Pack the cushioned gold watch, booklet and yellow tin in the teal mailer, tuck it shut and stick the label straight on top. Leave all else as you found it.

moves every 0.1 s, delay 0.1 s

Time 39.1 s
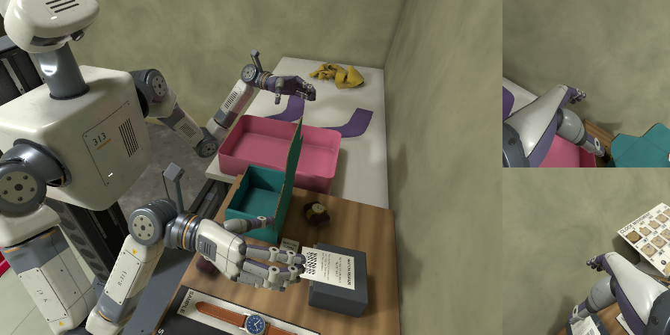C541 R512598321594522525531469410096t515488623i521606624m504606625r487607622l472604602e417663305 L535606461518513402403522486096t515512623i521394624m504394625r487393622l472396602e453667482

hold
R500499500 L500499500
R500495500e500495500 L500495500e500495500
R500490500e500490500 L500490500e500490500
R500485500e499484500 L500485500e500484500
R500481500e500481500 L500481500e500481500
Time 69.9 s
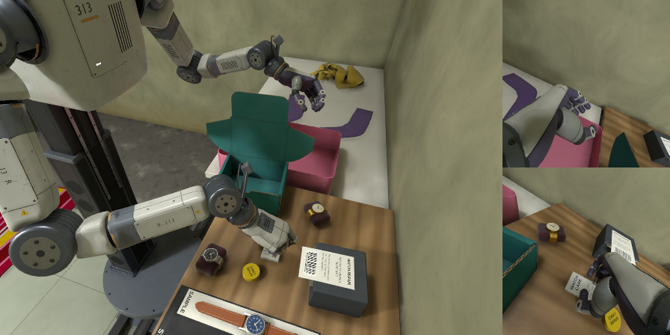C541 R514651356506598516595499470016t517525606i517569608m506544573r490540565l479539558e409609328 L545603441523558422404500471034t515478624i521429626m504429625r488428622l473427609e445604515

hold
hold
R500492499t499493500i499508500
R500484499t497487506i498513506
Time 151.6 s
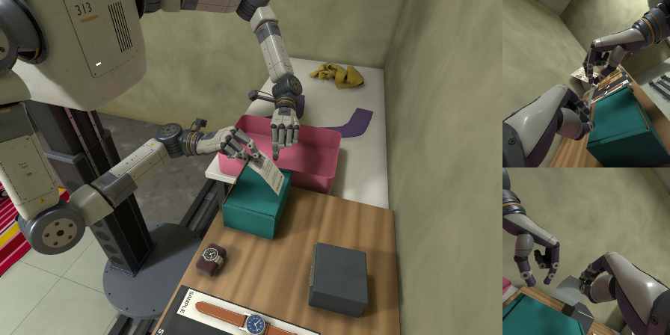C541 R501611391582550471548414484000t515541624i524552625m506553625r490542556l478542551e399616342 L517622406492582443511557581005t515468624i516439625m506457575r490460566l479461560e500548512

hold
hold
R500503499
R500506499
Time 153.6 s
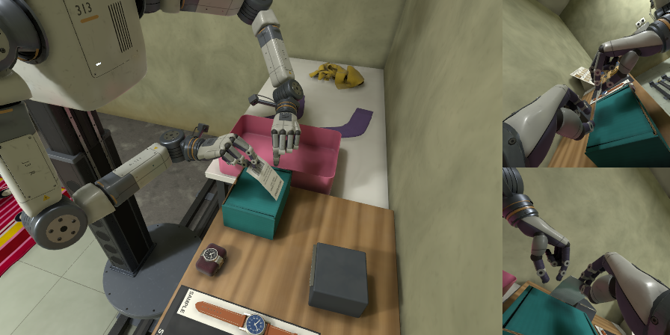C541 R501617392581550470546413481000t514540624i524551625m506552624r490543556l478542551e398617345 L517624401492582443511557581005t515468624i516439625m506457575r490460566l479461560e502550508

R495512502 L501505487
R494513502 L501505487
R494512502 L501504487
R494512502 L501503490
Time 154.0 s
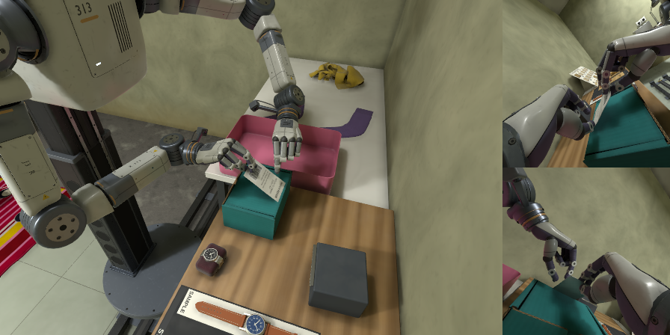C541 R499622393581550469546413479000t514540624i524551625m506552624r490543556l478542551e397617346 L518626396492582443511557581005t515468624i516439625m506457575r490460566l479461560e503553504

R495512502 L501502493
R496511502
R497510501
R498508501e502500498 L500500500
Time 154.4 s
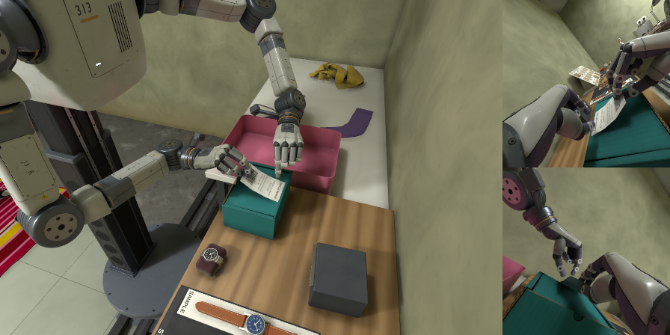C541 R497627393581550469546413480000t514540624i524551625m506552624r490543556l478542551e395617347 L518626393492582443511557581005t515468624i516439625m506457575r490460566l479461560e504554501

R498506500 Le502497497
hold
hold
hold
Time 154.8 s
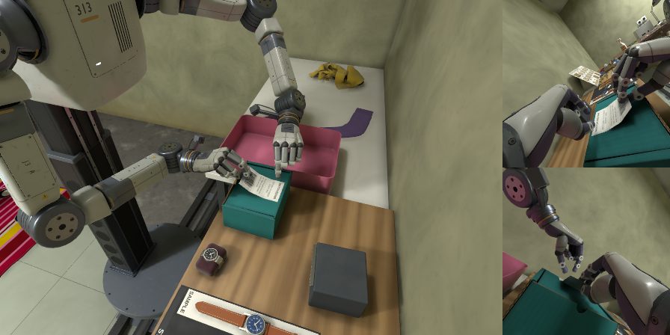C541 R496629393581550469546413480000t514540624i524551625m506552624r490543556l478542551e396617347 L518626393492582443511558581005t515468624i516439625m506457575r490460566l479461560e505553500

hold
hold
L497505489
L493510479
L492513478
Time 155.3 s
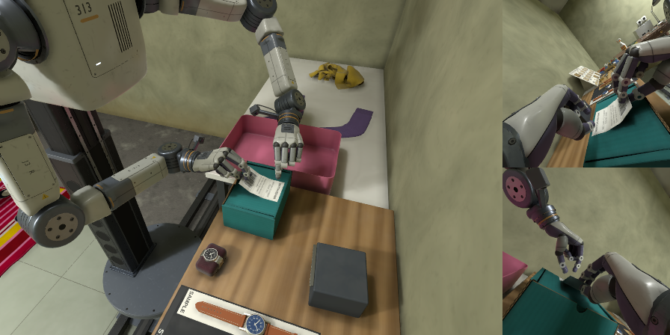C541 R496629394581550469546413480000t514540624i524551625m506552624r490543556l478542551e396617347 L518627392492582443511557581005t515468624i516439625m506457575r490460566l479461560e505554499

R500500500 L495511484
L497508492
L500505498
L500506500
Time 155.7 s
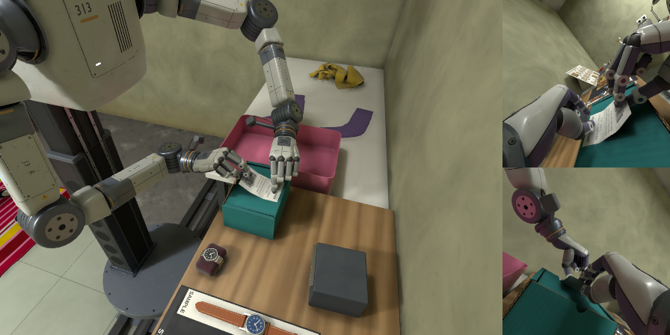C541 R496629393581550469546413480000t514540624i524551625m506552624r490543556l478542551e396617347 L515631384492582443511557581004t515467624i516439625m506457575r490460566l479461560e505559494

Rt500504499i499497499m500498499 L500507499
Rt500501500i500499500m500499500 L499506499501500500500
R501499499t500499500i500501500m500501500 Lt499506502
R502498499t500497500i500503500m500504500 Lt499508503
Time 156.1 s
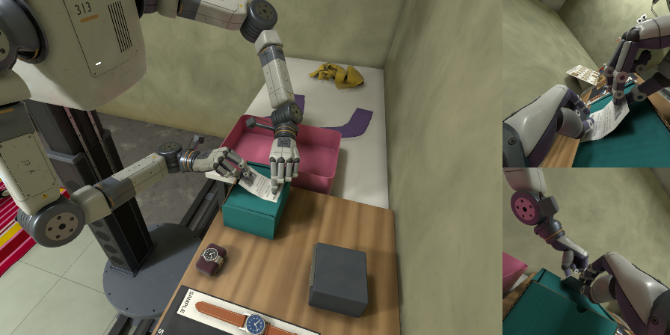C541 R496629394581550469546413480000t514540624i524552625m506552624r490543556l478542551e396617347 L516632384492582443511558581000t516462623i516439625m506457575r490460566l479461560e505559493

R502497499t500495500i500505500m500506500 L500504500t499510503
R502497499t500491500i500509500m500508500r500498504l501499504 Lt499511503
R502498498500500501500t501491500i500508500m500506501l500499503 Lt499512503
R503498498503500507500t501492500r500498507l501498506 Lt499513503
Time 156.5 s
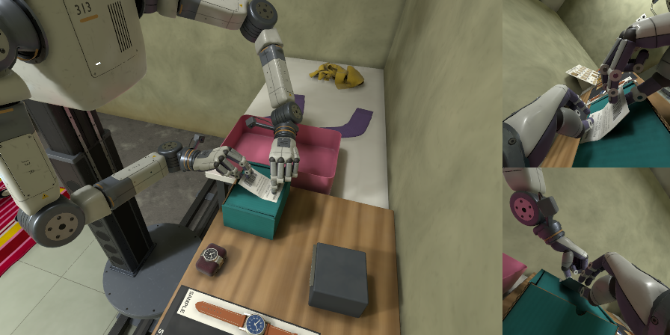C541 R496628394581550469546413480005t514536624i524555625m506557624r490543556l478542551e396617347 L515632384492582443511557581000t515462623i516439625m506457575r490460566l479461560e505559493

R504499498505500514500t501495500l500499503 Lt499514503
R505499498507500518500m500501500r500500504 Lt499515503
R505499498507500518500r500500502l500500502 Lt499515503
R505499499507500518500t500500501r500500502 Lt499516502
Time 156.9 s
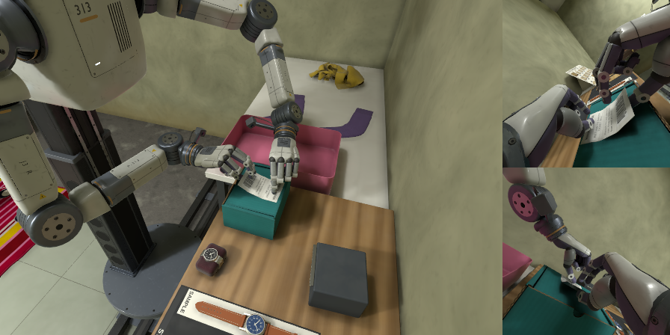C541 R497628393572564473559423475020t515527624i524562625m506562625r490540563l478540556e395617347 L515632384492582443511557581000t515463624i516439625m506457575r490460566l479461560e505559493

R504499499506500517500t500501501r500500502 Lt499517502
R501500500504500511500l501500502 Lt499518502
R498500501t500502500
R495500502t500502500 Lt499518503
